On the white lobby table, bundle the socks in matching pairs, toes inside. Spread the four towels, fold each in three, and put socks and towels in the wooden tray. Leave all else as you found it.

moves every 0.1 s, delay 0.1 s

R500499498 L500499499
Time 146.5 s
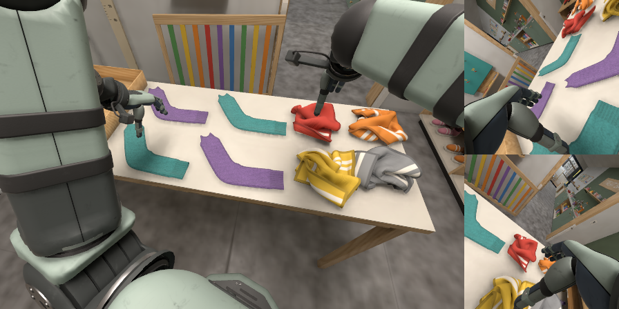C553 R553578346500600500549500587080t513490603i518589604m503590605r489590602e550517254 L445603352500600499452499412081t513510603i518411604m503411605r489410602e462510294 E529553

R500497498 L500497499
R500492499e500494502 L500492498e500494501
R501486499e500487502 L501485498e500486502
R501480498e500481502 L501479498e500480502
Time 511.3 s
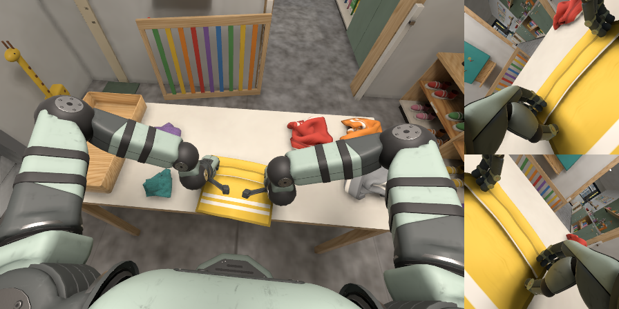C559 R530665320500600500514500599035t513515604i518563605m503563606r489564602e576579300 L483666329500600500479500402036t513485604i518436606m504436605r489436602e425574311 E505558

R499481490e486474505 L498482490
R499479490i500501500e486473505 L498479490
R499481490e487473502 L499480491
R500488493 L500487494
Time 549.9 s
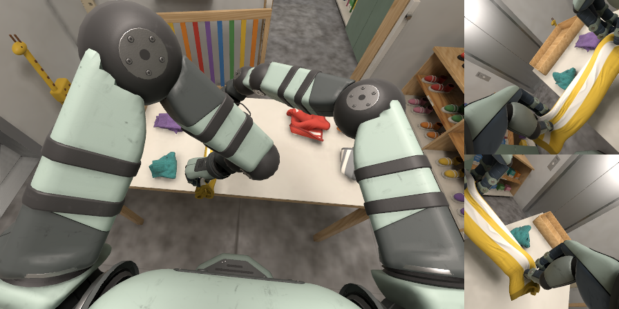C559 R484632355497600500400497503002t523525605i519542605m504537604r489538603e550560303 L479633311496600501599505484006t507476604i518459605m505457607r490459604e475533295 E505558

hold
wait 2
B500502500
B502507500
B504515500
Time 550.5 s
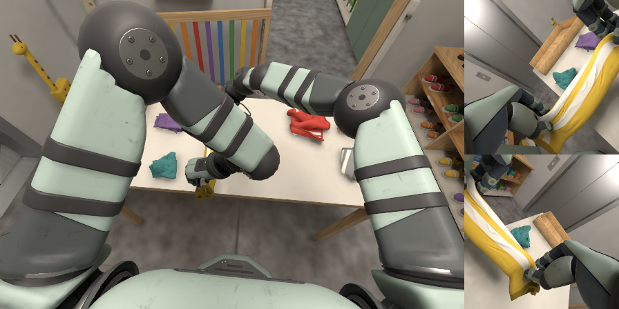C559 R484632355496600500400496503002t523525605i519542605m504537604r489538603e550560303 L478633311495600501599505484006t507476604i518459605m505457607r490459604e475533295 E505558

B506523499
B507532499
B509539499
B511546499
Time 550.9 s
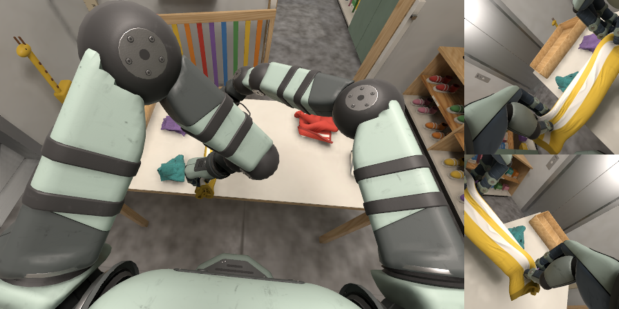C559 R483632355496600500400496503002t523525605i519542605m504537604r489538603e551560302 L478633311495600501599505484006t507476604i518459605m505457607r490459604e476533294 E505558

B513552499
B514558499
B515562499
B516565498
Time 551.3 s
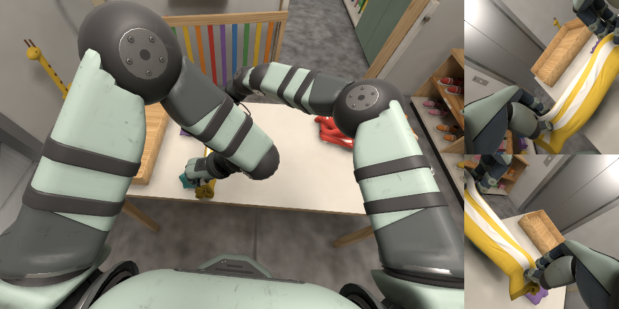C559 R484632355496600500400496503002t523525605i519542605m504537604r489538603e552560302 L478633311495600501599505484006t507476604i518459605m505457607r490459604e478533294 E505558

B517568498
B517569498
B517568499
B517569498
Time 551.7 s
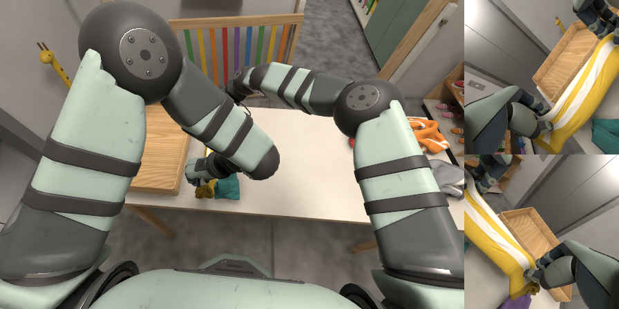C559 R484632355497600500400497503002t523525605i519542605m504537604r489538603e554560302 L479633311496600501599505484006t507476604i518459605m505457607r490459604e479533293 E505558

B516566498
B515563499
B514560499
B513554499
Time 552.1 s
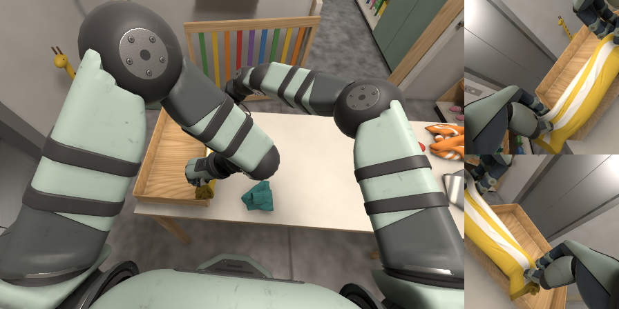C559 R484632355497600500400497503002t523525605i519542605m504537604r489538603e554560302 L479633311496600501599505484006t507476604i518459605m505457607r490459604e479533294 E505558

B512549499
B511543499
B509535499
B507528499
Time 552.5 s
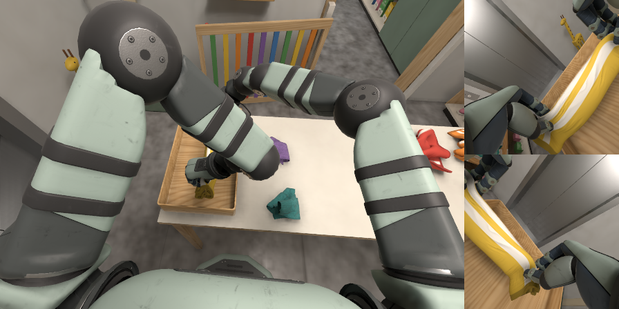C559 R484632355497600500400497503002t523525605i519542605m504537604r489538603e553560302 L479633311496600501599504484006t507476604i518459605m505457607r490459604e478532294 E505558

B505520499
B502512500
hold
hold
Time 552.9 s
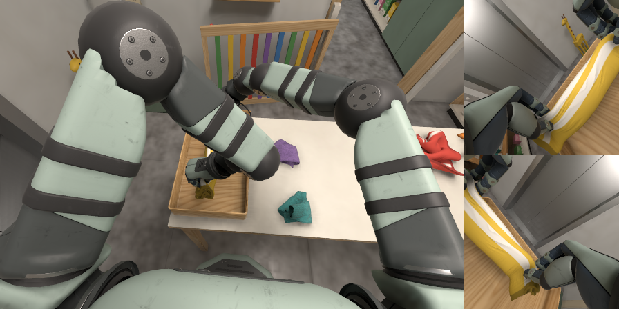C559 R484632355497600500400497503002t523525605i519542605m504537604r489538603e552559302 L479633310496600501599504484006t507476604i518459605m505457607r490459604e477532294 E505558

hold
hold
hold
hold
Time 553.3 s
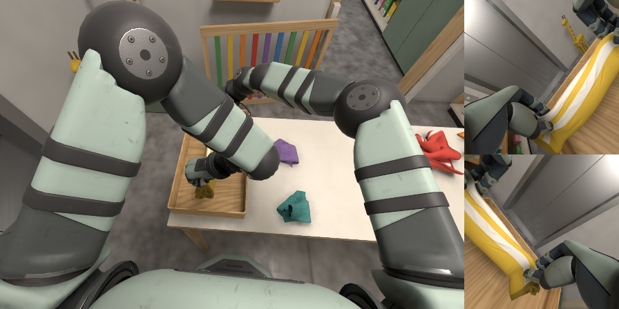C559 R484632355496600500400496503002t523525605i519542605m504537604r489538603e550560303 L479633311495600502599505484006t507476604i518459605m505457607r490459604e475533295 E505558

hold
hold
hold
R503507498500499500500 L504508498500499500500
